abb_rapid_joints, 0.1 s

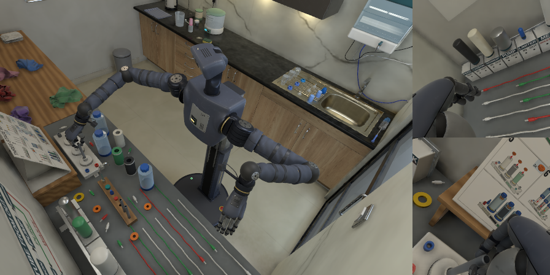R joints 74 68 -87 83 77 -41 14, 607 -434 1026, 0 0 -100, 99 11 0, 2, tips 16 35 124, 16 59 125, 7 44 65, -10 42 58, -21 41 53. L joints 108 107 -86 137 74 -84 49, 360 429 1211, 0 0 -100, -94 -34 0, 96, tips 15 12 123, 21 -106 124, 4 -106 125, -13 -107 122, -28 -104 102. Torso joints 828. Base. Camera 743 583 2079, -52 -43 -74, -72 69 11
T_ROB_R: MoveAbsJ [73.6,67.7,-86.6,83.1,76.9,-41.3,13.8], vmax, fine, tool0;
T_ROB_R: g_MoveTo 1.7;
T_ROB_R: Set_thumb [16.2,35.0,124.0];
T_ROB_R: Set_index [15.8,59.1,125.3];
T_ROB_R: Set_middle [6.6,44.2,65.2];
T_ROB_R: Set_ring [-9.6,42.0,58.0];
T_ROB_R: Set_little [-21.2,40.8,52.6];
T_ROB_L: MoveAbsJ [107.5,106.8,-85.9,136.9,73.8,-83.6,48.8], vmax, fine, tool0;
T_ROB_L: g_MoveTo 96.0;
T_ROB_L: Set_thumb [15.1,12.0,123.1];
T_ROB_L: Set_index [21.1,-105.7,124.2];
T_ROB_L: Set_middle [4.0,-106.2,125.3];
T_ROB_L: Set_ring [-12.5,-106.9,121.6];
T_ROB_L: Set_little [-28.1,-104.4,102.2];
Set_torso [828.4];
Set_base [0.0,0.0,0.0];

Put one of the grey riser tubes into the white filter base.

T_ROB_R: MoveAbsJ [72.4,67.5,-86.8,82.7,75.9,-39.9,14.8], vmax, fine, tool0;
T_ROB_R: g_MoveTo 0.0;
T_ROB_R: Set_thumb [16.7,42.5,122.0];
T_ROB_R: Set_index [16.8,52.2,123.3];
T_ROB_R: Set_middle [6.6,44.2,64.3];
T_ROB_R: Set_ring [-10.6,43.0,57.1];
T_ROB_R: Set_little [-20.8,40.9,52.4];
Set_base [0.1,0.0,0.0];
